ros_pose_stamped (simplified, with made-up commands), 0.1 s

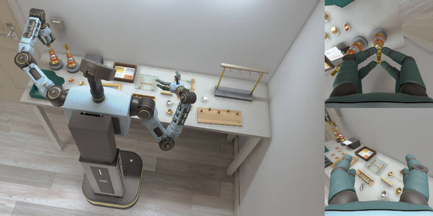R 332 -330 273, 76 56 -34, 59 -81 0, 112, tips 19 -66 131, 19 66 131, -19 66 131, -19 -66 131. L 531 469 232, 0 0 -100, 40 92 0, 9, tips 19 13 129, 19 -12 129, -19 -13 129, -19 12 129. Base. Camera -719 -339 1608, 53 1 -85, 12 -99 6
right_pose: {position: {x: 0.3321, y: -0.3300, z: 0.2727}, orientation: {x: -0.778, y: -0.254, z: -0.547, w: 0.179}}
right_gripper: {position: 0.1117}
right_thumb: {thumb_x: 0.0186, thumb_y: -0.0659, thumb_z: 0.1312}
right_index: {index_x: 0.0186, index_y: 0.0657, index_z: 0.1312}
right_middle: {middle_x: -0.0186, middle_y: 0.0657, middle_z: 0.1312}
right_ring: {ring_x: -0.0186, ring_y: -0.0657, ring_z: 0.1312}
left_pose: {position: {x: 0.5314, y: 0.4692, z: 0.2319}, orientation: {x: -0.203, y: -0.979, z: -0.001, w: 0.001}}
left_gripper: {position: 0.0087}
left_thumb: {thumb_x: 0.0186, thumb_y: 0.0132, thumb_z: 0.1290}
left_index: {index_x: 0.0186, index_y: -0.0117, index_z: 0.1289}
left_middle: {middle_x: -0.0186, middle_y: -0.0126, middle_z: 0.1291}
left_ring: {ring_x: -0.0186, ring_y: 0.0123, ring_z: 0.1291}
base: {forward: 0.0000, left: 0.0000, turn_left: 0.000}

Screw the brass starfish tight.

right_pose: {position: {x: 0.3321, y: -0.3298, z: 0.2728}, orientation: {x: -0.778, y: -0.254, z: -0.547, w: 0.179}}
left_pose: {position: {x: 0.5315, y: 0.4692, z: 0.2321}, orientation: {x: 0.113, y: -0.994, z: 0.000, w: 0.001}}
left_gripper: {position: 0.0320}
left_thumb: {thumb_x: 0.0186, thumb_y: 0.0253, thumb_z: 0.1305}
left_index: {index_x: 0.0186, index_y: -0.0248, index_z: 0.1304}
left_middle: {middle_x: -0.0186, middle_y: -0.0277, middle_z: 0.1306}
left_ring: {ring_x: -0.0186, ring_y: 0.0249, ring_z: 0.1306}
base: {forward: -0.0002, left: -0.0002, turn_left: 0.000}
